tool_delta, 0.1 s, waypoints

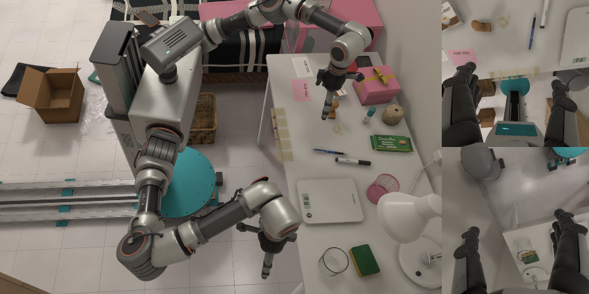R 150 1001 280, 0 100 0, 15 0 99, 126, tips 0 -75 145, 23 74 147, 0 74 147, -23 74 147. L 384 969 797, 0 100 0, -15 0 -99, 126, tips 0 76 145, 23 -74 147, 0 -74 147, -23 -74 147. Base. Camera 1215, 2 85 52, 100 -2 0

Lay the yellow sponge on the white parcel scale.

R501500500 L499500500500500500500 B529506496
